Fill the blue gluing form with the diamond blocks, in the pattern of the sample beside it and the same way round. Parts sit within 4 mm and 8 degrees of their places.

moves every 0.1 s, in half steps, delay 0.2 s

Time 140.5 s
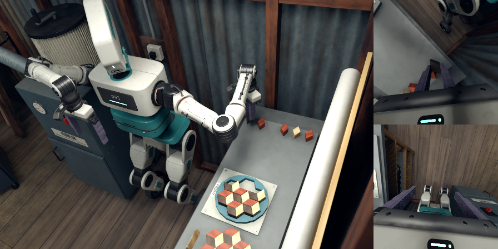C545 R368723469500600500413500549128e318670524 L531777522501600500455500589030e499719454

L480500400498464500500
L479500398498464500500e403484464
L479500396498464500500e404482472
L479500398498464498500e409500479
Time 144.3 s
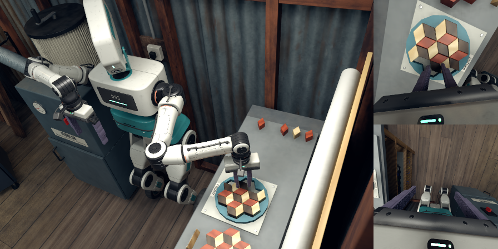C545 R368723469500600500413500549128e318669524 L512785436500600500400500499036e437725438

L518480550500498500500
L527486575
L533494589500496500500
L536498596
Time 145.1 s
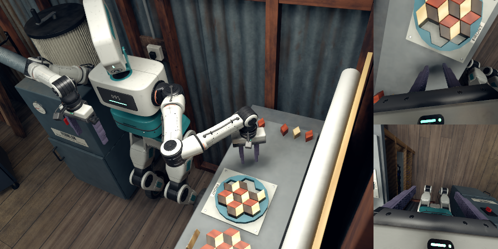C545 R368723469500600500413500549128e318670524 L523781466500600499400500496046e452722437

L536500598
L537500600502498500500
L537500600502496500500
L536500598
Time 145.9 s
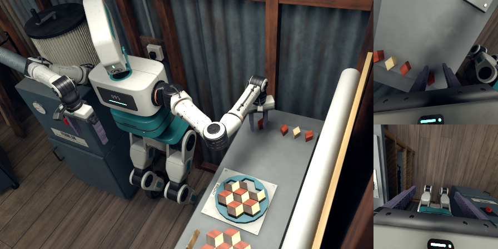C545 R368723469500600500413500549128e318670524 L540781509499600499400499492046e492720449

L516510544
L511510523
L505506507
L500502502
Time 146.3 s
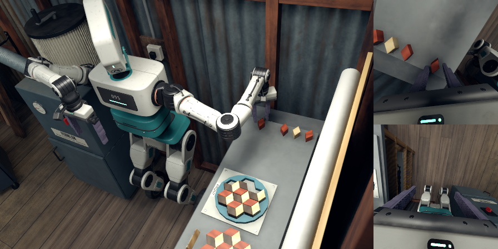C545 R368723469500600500413500549128e318670524 L544783523500600500400500490046e504720459

hold
hold
hold
L500514500
L500526500
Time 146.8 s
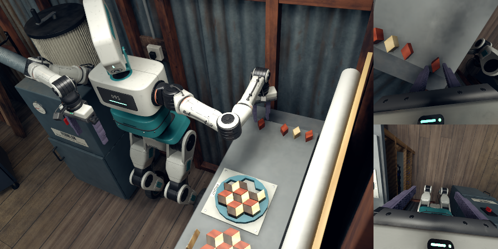C545 R368723469500600500413500549128e318669524 L545784523500600500400500490046e505720460

L500524500
L500516500500500500475
L500508500
L500504500
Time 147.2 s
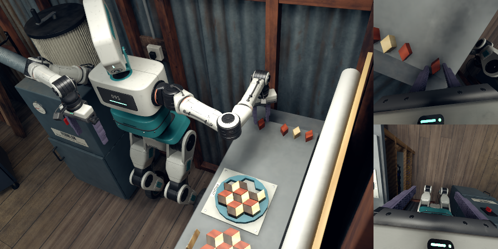C545 R368723469500600500413500548128e318669524 L545788523500600500400500490046e505720459

hold
hold
hold
hold
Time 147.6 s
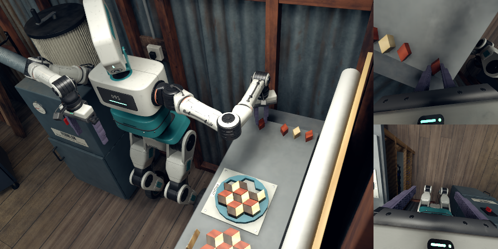C545 R368723469500600500413500548128e318669524 L545789523500600500400500490030e505720460

L500484500
L500466498
L492450485500506500500
L482444468500512500500
L469456443500522500500
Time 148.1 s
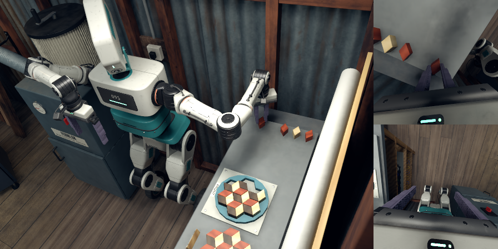C545 R368723469500600500413500549128e318669524 L545785523500600500400500490030e504720459

L458474425500530502500
L453488415500532502500
L453498413500534502500
L453502413498534502500
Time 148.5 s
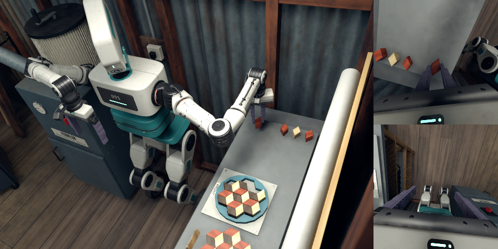C545 R368723469500600500413500549128e318669524 L538776511501600500400501506030e494720451

L453502413498532502500e407492463
L453500413500532500500e398478470
L453498413500534500500e396484477
L453498413498534500500e405500486
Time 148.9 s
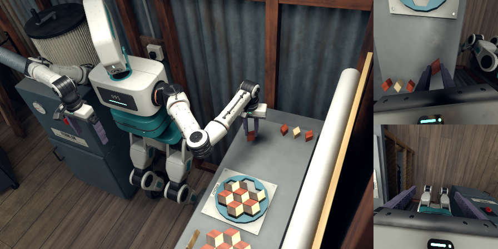C545 R368723469500600500413500549128e318669524 L528776492500600500405500531030e474719441

L453500413498532502500
L453500413500532502500
L453500413500534500500
L453500413498534500500
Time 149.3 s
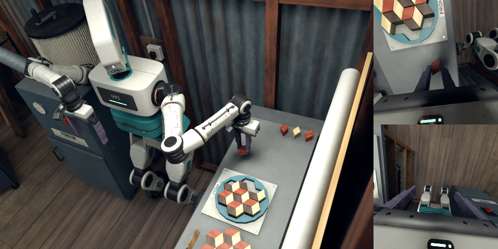C545 R368723469500600500413500549128e318669524 L517776473500600500416500554030e451718437

L453502415498532500500
L458504423498532500500
L466504436498532502500
L476504457498526502500
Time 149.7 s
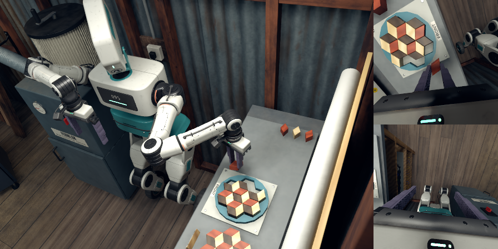C545 R368723469500600500413500549128e318669524 L506776454500600500433500574030e433720439

L487506475500516500500
L495504491
L498502496500502500500
hold
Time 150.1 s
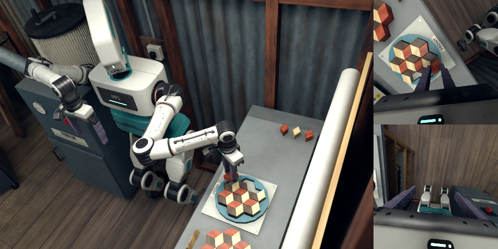C545 R368723469500600500413500548128e318669524 L501777444500600500448500585030e426720441

hold
hold
L502510502
L502522502
L501526496
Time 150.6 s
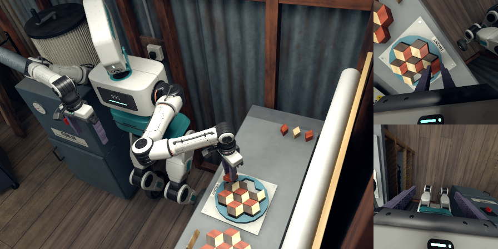C545 R368723469500600500413500549128e318670524 L500777443500600500449500586030e426721441

L499526494
L498522496
L500516498
L500510500
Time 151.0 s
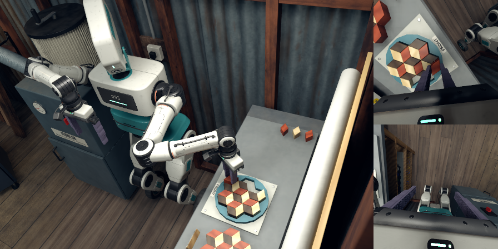C545 R368723469500600500413500549128e318670524 L500783443500600500449500586030e426723441

L500506500500500500510
L500504500500500500506
hold
hold
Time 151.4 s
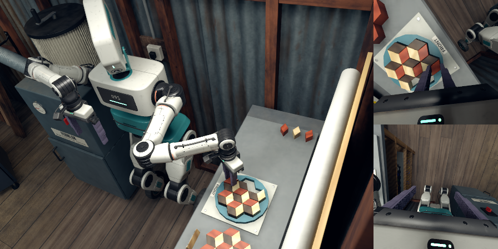C545 R368723469500600500413500549128e318670524 L500785442500600500449500586030e425725441

hold
L500500500
hold
hold
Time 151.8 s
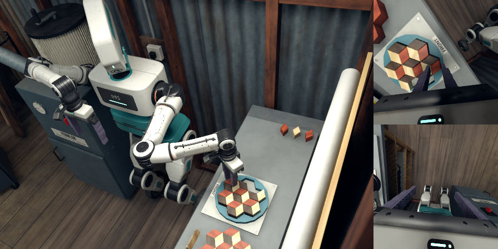C545 R368723469500600500413500549128e318669524 L500785442500600500449500586036e425725441

L507488507500494500510
L518478518500488500500
L539478537500478500500
L555486556500470500500
L564494563500468500500
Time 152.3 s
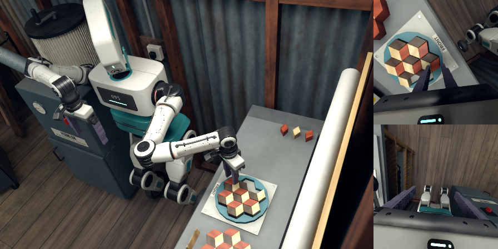C545 R368723469500600500413500549128e318670524 L502783444500600500445500583036e427724441

L567498566500468500500
L567500566500468500500
L567500566500468500500
L569500566500468498500
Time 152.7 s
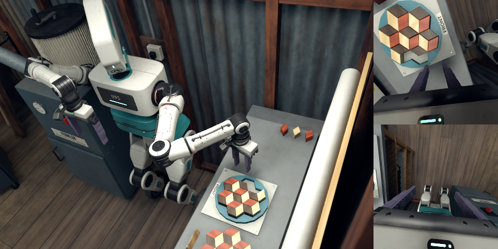C545 R368723469500600500413500548128e318670524 L516781457500600500427500568046e444722437

L569500568500468498500
L569500568500468500500
L569500566502468500500
L567500566502468498500
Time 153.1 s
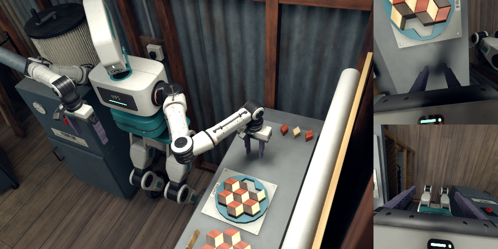C545 R368723469500600500413500548128e318670524 L531781472499600500412500548046e464721439

L567500566500468498500
L569500566500468498500
L569500566500468498500
L567502566500468498500
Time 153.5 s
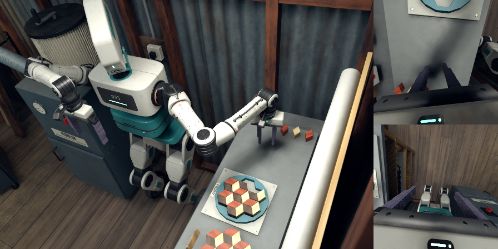C545 R368723469500600500413500549128e318670524 L546781487499600500403499525046e484720445

L565502567502468498500
L560504561502468498500
L551508550500468498500
L534510532500476498500
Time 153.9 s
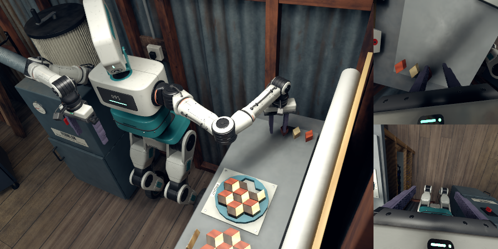C545 R368723469500600500413500549128e318670524 L561781502499600500400499500046e502720457

L518512516500486498500
L509508505500494500500
L502502502500498500500
hold
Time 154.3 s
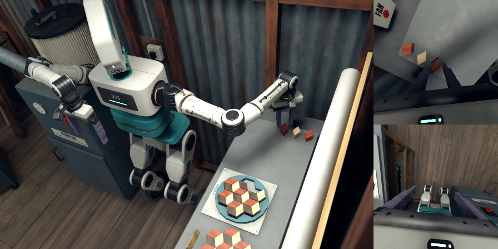C545 R368723469500600500413500549128e318670524 L569783509500600500402500482046e509721464

hold
hold
hold
L500514500
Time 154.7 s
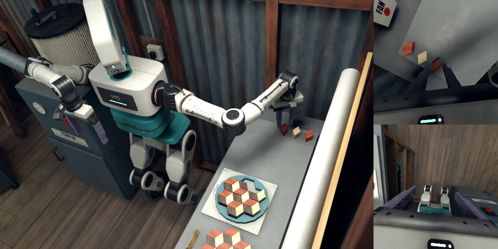C545 R368723469500600500413500549128e318670524 L569784510500600500402500481046e510721465

L500526500
L498524498500498500500
L500514500
L500506500
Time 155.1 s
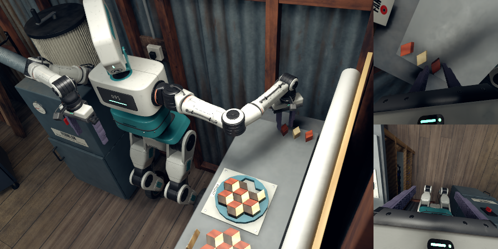C545 R368723469500600500413500548128e318670524 L569787510500600500402500480046e509721465

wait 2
L500500500500500500475
hold
L500502500
hold
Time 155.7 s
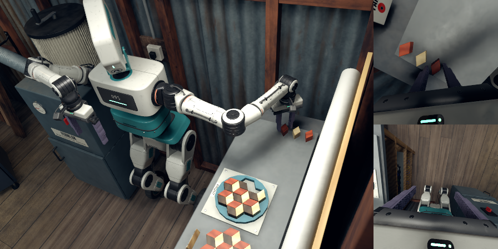C545 R368723469500600500413500549128e318670524 L569789510500600500402500480046e509721464

hold
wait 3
L500486500
L500468498500502500500
L492450485500506500500
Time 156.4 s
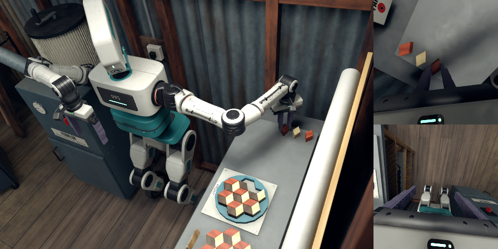C545 R368723469500600500413500549128e318670524 L569789510500600500402500480030e509721464

L482442468500514500500
L469456445500524500500
L458474425500532500500
L453488415500536502500
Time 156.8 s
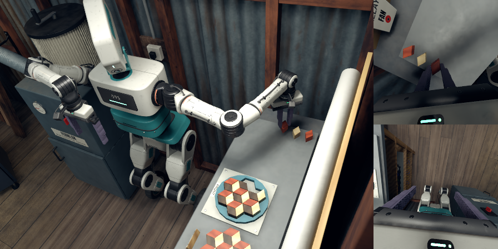C545 R368723469500600500413500549128e318669524 L566778505500600500401500488030e505721459

L451498413500536502500
L451502413500536502500
L451500413500536500500
L453500415500536500500
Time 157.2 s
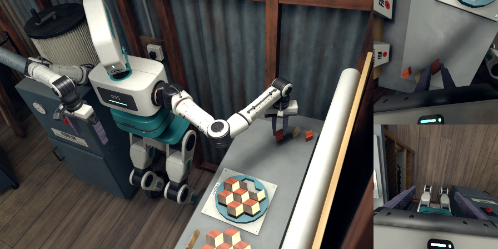C545 R368723469500600500413500549128e318669524 L557775488500600500401500511030e493720450

L453500415500536502500
L451500415500536502500e428480475
L451500413498536500500e427472479
L453498413498536500500
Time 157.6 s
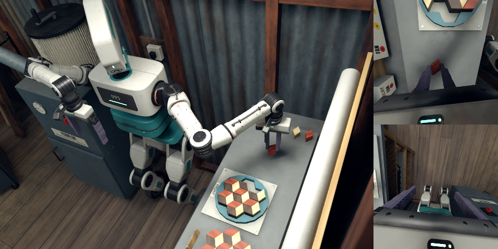C545 R368723469500600500413500549128e318669524 L547775469500600501408500538030e477721442

L453500413500536502500
L453502413500536502500
L453502415498536500500
L458502423498536500500
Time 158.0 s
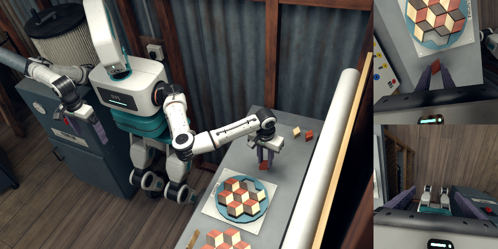C545 R368723469500600500413500549128e318670524 L534776448500600501424499565030e459718438

L464504436500534500500
L476506457500526500500
L487506475498518500500
L495504491
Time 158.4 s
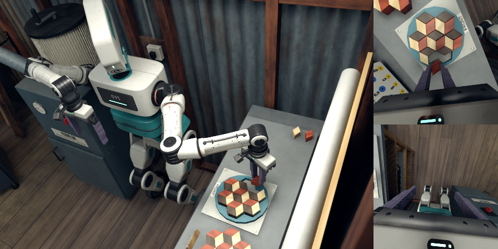C545 R368723469500600500413500549128e318670524 L526776434500600501442500581030e452718437

hold
L500500500500500500500
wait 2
L500510500
L500520500
